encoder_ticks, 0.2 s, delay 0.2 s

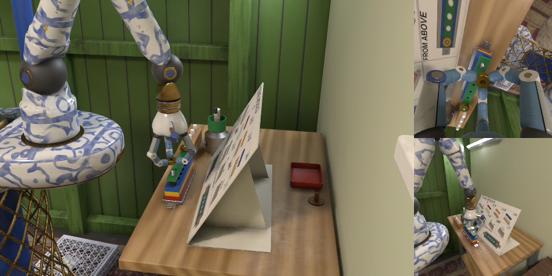R joints 24 23 28 136 -25 26 -147, 378 4 109, 0 -1 -100, -99 16 0, 23, tips 0 -20 132, 17 9 132, -16 9 132. Torso joints 577. Base. Camera 647 -1020 669, -15 89 -42, 99 17 0
2327,2306,2368,3590,1762,2346,381,23,0,-20,132,17,9,132,-16,9,132,577,0,0,2048

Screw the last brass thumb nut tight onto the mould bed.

2330,2310,2366,3588,1762,2344,379,8,0,-17,130,10,6,128,-11,5,129,577,0,0,2048
